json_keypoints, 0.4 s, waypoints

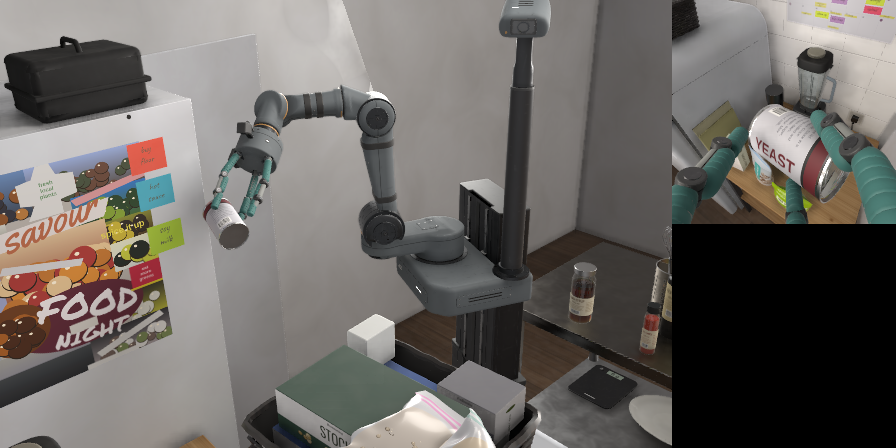R 597 169 1522, 47 71 -52, 82 -13 56, 73. Base. Camera 728 1495 2078, -23 -88 -41, -96 27 -5
{"arm": {"points": [540.8, 83.0, 1584.3, 559.5, 174.6, 1495.9, 635.3, 162.5, 1548.2]}, "base": [0.0, 0.0, 0.000]}

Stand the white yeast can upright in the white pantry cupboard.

{"arm": {"points": [507.9, 15.3, 1471.5, 534.2, 82.2, 1366.7, 595.2, 93.6, 1422.5]}, "base": [-0.1, 0.2, 0.000]}
